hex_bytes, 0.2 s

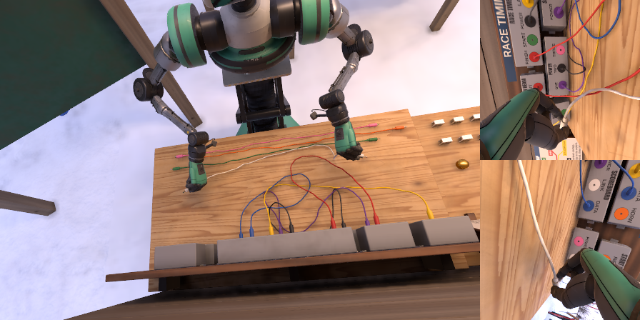R -383 951 261, -73 58 -36, 55 19 -82, 1, tips 16 36 124, 17 59 126, 7 45 63, -10 43 56, -22 42 50. L 263 891 337, 71 65 -29, 37 1 93, 3, tips 15 -34 124, 16 -58 125, 7 -45 63, -10 -43 56, -22 -42 51. Base. Camera 1021, -17 92 36, 98 18 0

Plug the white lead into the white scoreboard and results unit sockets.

78D8748637627C56EEFFF8008008008008008008008008008008008008008008008E765B6799368218ECFFF8007CE7ED8058317EC800800800800800800800800800800800800
